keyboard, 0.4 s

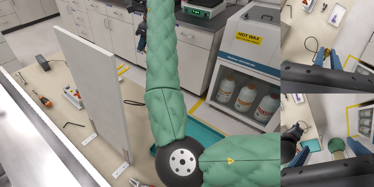R 165 135 780, 0 100 0, 68 0 73, 110. L -15 372 678, -33 92 18, 47 0 88, 19. Camera 1518, -4 69 73, 100 6 0

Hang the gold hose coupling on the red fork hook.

L> r48 s40 i4 q13 j10 x19
